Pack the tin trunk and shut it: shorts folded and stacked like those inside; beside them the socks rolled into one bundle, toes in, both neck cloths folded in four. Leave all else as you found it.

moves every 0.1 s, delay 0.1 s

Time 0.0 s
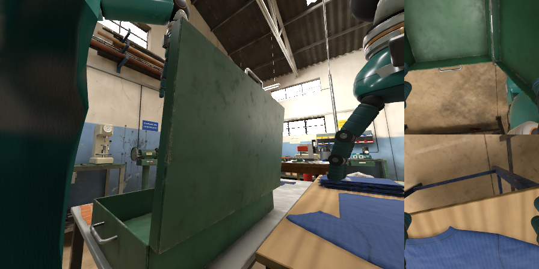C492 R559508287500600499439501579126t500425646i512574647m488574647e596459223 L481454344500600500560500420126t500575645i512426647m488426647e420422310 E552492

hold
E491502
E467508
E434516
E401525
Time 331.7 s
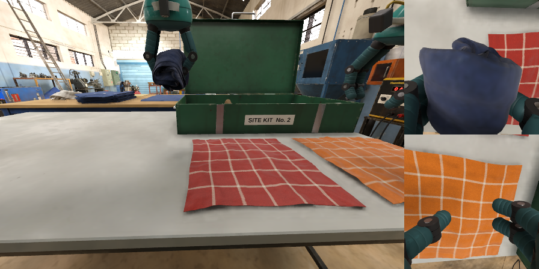C520 R583508321500598517482483597044t500469646i512530646m488530647e631451253 L483498336500599514600500500017t500517646i512483647m488483647e415455300 E500520

B502494500
B502493500
B503493501
B503492501
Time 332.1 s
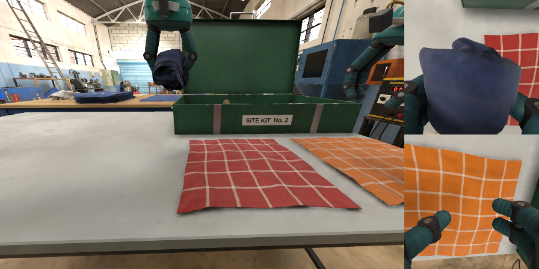C520 R583508321500598517482483597044t500469646i512530646m488530647e631451253 L483498336500599514600500500017t500517646i512483647m488483647e415455300 E500520

B503491501
B503490501
B503490500
B503490500
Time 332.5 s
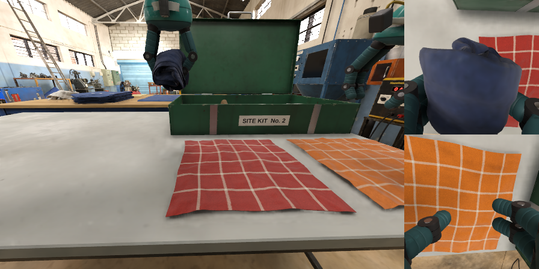C520 R583508321500598517482483597044t500469646i512530646m488530647e631451253 L483498336500599514600500500017t500517646i512483647m488483647e415455300 E500520

B503491501
B503491501
B503492500
B502493500
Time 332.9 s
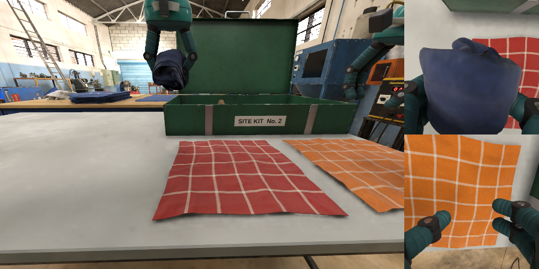C520 R583508321500598517482483597044t500469646i512530646m488530647e631451253 L483498336500599514600500500017t500517646i512483647m488483647e415455300 E500520

B502494501
B501495501
hold
B501499500
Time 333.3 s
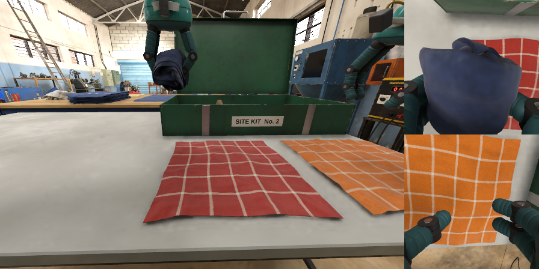C520 R583508321500599517482483597044t500469646i512530646m488530647e631451253 L483498336500599514600500500017t500517646i512483647m488483647e415455300 E500520

B501499500
B501498500
B501497500
B501496500
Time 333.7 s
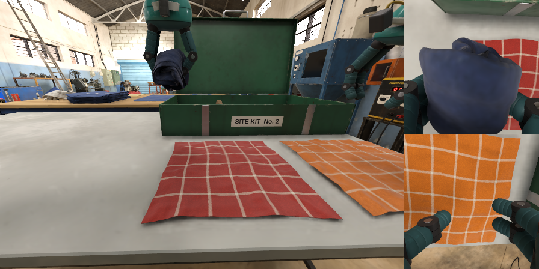C520 R583508321500598517482483597044t500469646i512530646m488530647e631451253 L483498336500599514600500500017t500517646i512483647m488483647e415455300 E500520

B502494500
B502493501
B502492501
B503491500
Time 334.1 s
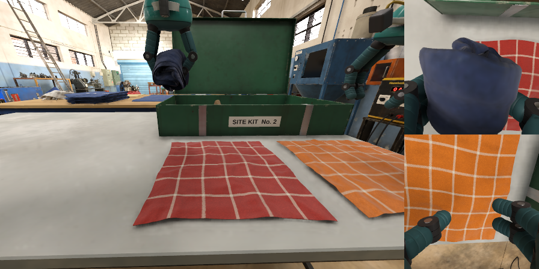C520 R583508321500599517482483597044t500469646i512530646m488530647e631451253 L483498336500599514600500500017t500517646i512483647m488483647e415455300 E500520

B503490500
B503490501
B503490501
B504491501
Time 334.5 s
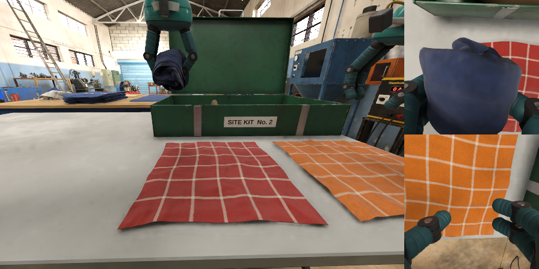C520 R583508321500598517482483597044t500469646i512530646m488530647e631451253 L483498336500599514600500500017t500517646i512483647m488483647e415455300 E500520

B503491500
B503492500
B502492501
B502493501
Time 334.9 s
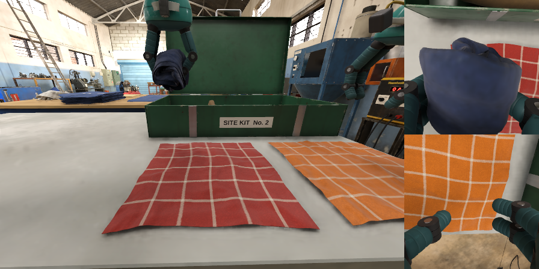C520 R583508321500598517482483597044t500469646i512530646m488530647e631451253 L483498336500599514600500500017t500517646i512483647m488483647e415455300 E500520

B502495500
B501497500
B501498500
hold
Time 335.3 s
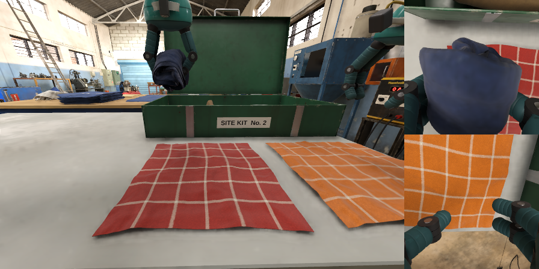C520 R583508321500599517482483597044t500469646i512530646m488530647e631451253 L483498336500599514600500500017t500517646i512483647m488483647e415455300 E500520

B500499500
B500498500
B501496500
B502494501
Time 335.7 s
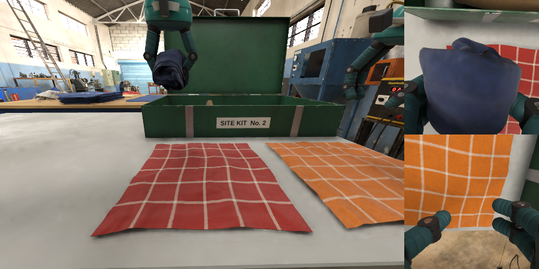C520 R583508321500598517482483597044t500469646i512530646m488530647e631451253 L483498336500599514600500500017t500517646i512483647m488483647e415455300 E500520

B502493501
B503492501
B503492500
B503491500
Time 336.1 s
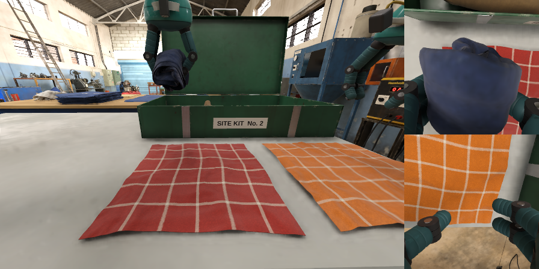C520 R583508321500598517482483597044t500469646i512530646m488530647e631451253 L483498336500599514600500500017t500517646i512483647m488483647e415455300 E500520

B503490501
B503490501
B503491501
B503491500
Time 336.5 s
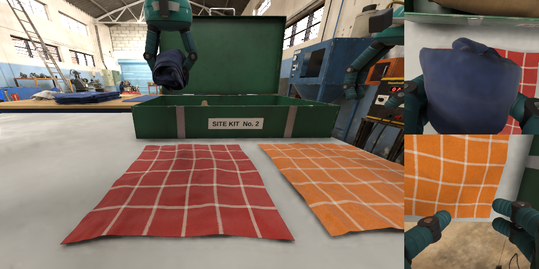C520 R583508321500598517482483597044t500469646i512530646m488530647e631451253 L483498336500599514600500500017t500517646i512483647m488483647e415455300 E500520

B503491500
B503492501
B502493501
B502494500
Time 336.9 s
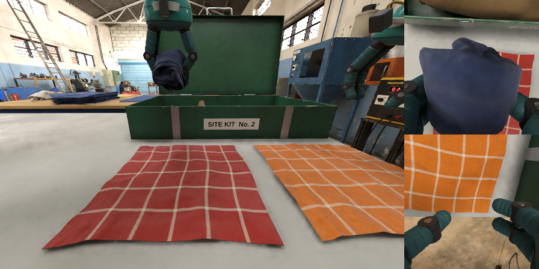C520 R583508321500598517482483597044t500469646i512530646m488530647e631451253 L483498336500599514600500500017t500517646i512483647m488483647e415455300 E500520

B501496500
B501497500
hold
hold
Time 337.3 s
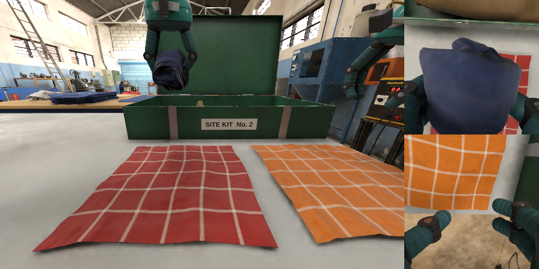C520 R583508321500598517482483597044t500469646i512530646m488530647e631451253 L483498336500599514600500500017t500517646i512483647m488483647e415455300 E500520

B500499500
B501497501
B502495501
B502493500
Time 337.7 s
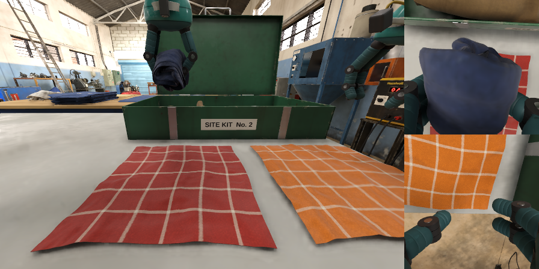C520 R583508321500598517482483597044t500469646i512530646m488530647e631451253 L483498336500599514600500500017t500517646i512483647m488483647e415455300 E500520

B502493500
B503492501
B503491501
B503490500
